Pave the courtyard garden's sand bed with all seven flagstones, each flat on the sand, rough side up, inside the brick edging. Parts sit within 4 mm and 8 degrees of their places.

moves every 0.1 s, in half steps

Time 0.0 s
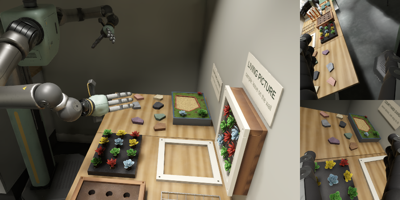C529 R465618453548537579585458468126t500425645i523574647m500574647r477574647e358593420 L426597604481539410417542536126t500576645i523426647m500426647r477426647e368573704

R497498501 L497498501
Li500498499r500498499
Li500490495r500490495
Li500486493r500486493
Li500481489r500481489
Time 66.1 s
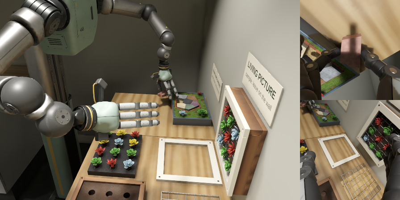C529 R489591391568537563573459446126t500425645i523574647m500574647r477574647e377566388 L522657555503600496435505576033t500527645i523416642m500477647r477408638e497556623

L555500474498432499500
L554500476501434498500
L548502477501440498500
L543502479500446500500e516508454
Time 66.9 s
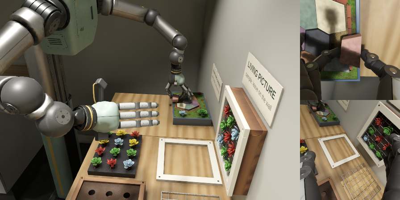C529 R489591391568537563573458446126t500425645i523574647m500574647r477574647e377566388 L538659547505600500402505520033t500527645i523416642m500477647r477408638e502560608

hold
L498498503498500499500
hold
hold
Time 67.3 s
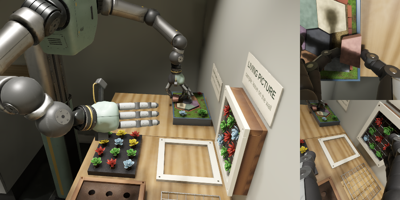C529 R489591391568537563573459446126t500425645i523574647m500574647r477574647e377566388 L538659547505600499402505520033t500527645i523416642m500477647r477408638e502560608

L497500501
L498504499499498502500
L498508499
L499510502
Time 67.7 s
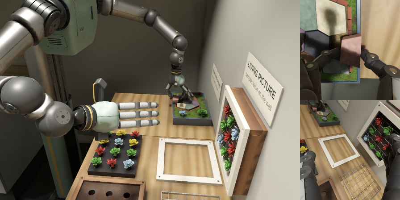C529 R489591391568537563573459446126t500425645i523574647m500574647r477574647e377566388 L538660547504600499402504519033t500527645i523416642m500477647r477408638e502560608

L498510503
L498508503
L498506503
L499504502
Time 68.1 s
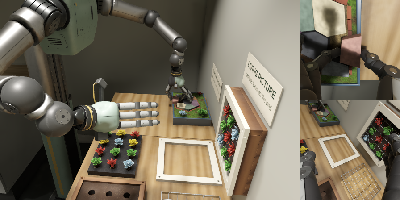C529 R489591391568537563573458446126t500425645i523574647m500574647r477574647e377566388 L538662547504600499402504519033t500527645i523416642m500477647r477408638e502562607

L497502501
hold
hold
hold
L498500503t500497499m500504499
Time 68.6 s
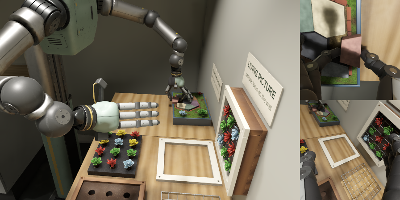C529 R489591391568537563573459446126t500425645i523574647m500574647r477574647e377566388 L538663547504600499402505519033t500527645i523416642m500477647r477408638e502562607

Lt500499500m500501500
L498496503499500495500t500501500m500499500
L496492502498500487500
L495490501496500479500t500502500m500499500
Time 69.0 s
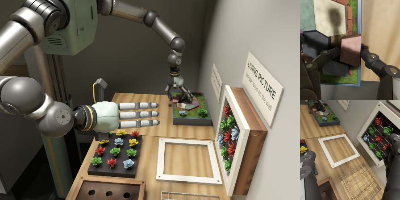C529 R489591391568537563573459446126t500425645i523574647m500574647r477574647e377566388 L538662547511599498402511519036t500528645i523416642m500475647r477408638e501562609

L496490500495500476500
L502494501497498485500t500504500m500497500
L507498500t500502500i500492495m500496500r500495496
L513500498i500489494r500493495
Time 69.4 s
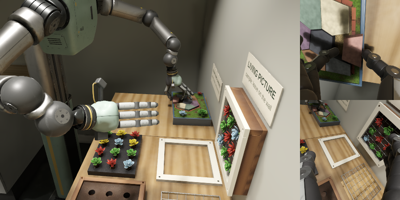C529 R489591391568537563573458446126t500425645i523574647m500574647r477574647e377566388 L539661547520598496404520518042t500531645i523412639m500472647r477405636e499562613

L516498500i500490494
L518498501i500494496
L515498502
L512498500
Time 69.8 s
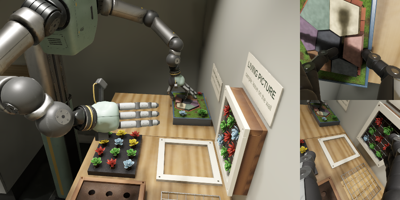C529 R489591391568537563573459446126t500425645i523574647m500574647r477574647e377566388 L543661546519598496404520518043t500531645i523404635m500471647r477403634e500562612

L512498500
L509498501
L508498502
hold
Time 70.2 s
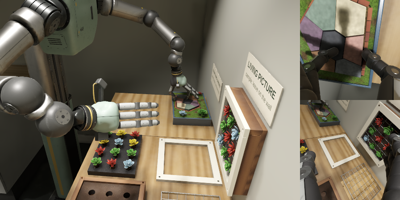C529 R489591391568537563573459446126t500425645i523574647m500574647r477574647e377566388 L545661546520598496404520518043t500531645i523404634m500471647r477403634e501562610

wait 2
L496496502
L494490503
L494482503i500498498r500497497
L494472503i500496497r500496496e504482505
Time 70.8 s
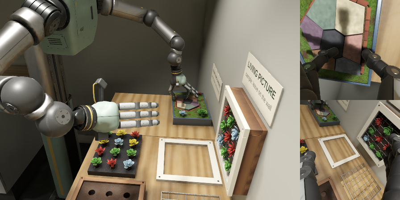C529 R489591391568537563573459446126t500425645i523574647m500574647r477574647e377566388 L544659546520598496404520518043t500531645i523403634m500471647r477403634e501561611

L496458502i500495496
L497444505t500501500m500499500r500496497
L497424512499500497500t500504500i500498498m500495500
L497404524500500496500t500508500m500492500
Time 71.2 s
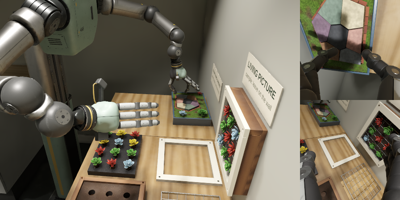C529 R489591391568537563573459446126t500425645i523574647m500574647r477574647e377566388 L544647547521598496404521518045t500532645i523399630m500469647r477402633e501555615

L494398543502500492500t500510500m500490500r500496496e494430545
L490402564502500489500t500512500m500489500e484412558
L487428590504500486500t500512500m500488500r500496496e465430575
L485456605503500483500t500513500m500488500r500496496e446462589
